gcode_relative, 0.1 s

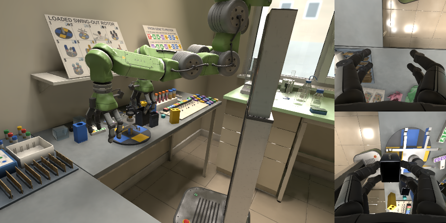R 410 231 173, 0 0 -100, 97 -24 0, 40, tips 18 -27 146, 18 29 146, -18 28 146, -18 -28 146. L 404 539 185, 0 0 -100, -97 24 0, 87, tips 18 52 147, 18 -51 146, -18 -51 147, -18 51 147. Base. Camera -13 1083 527, 31 -88 -35, -93 -35 7

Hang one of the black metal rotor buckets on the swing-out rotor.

T1 G91 G1 X-0.3 Y-0.2 Z-2.4 A0.0 B0.0 C0.0 S24.9
T2 G91 G1 X0.0 Y0.0 Z0.0 A0.0 B0.0 C0.0 S87.6
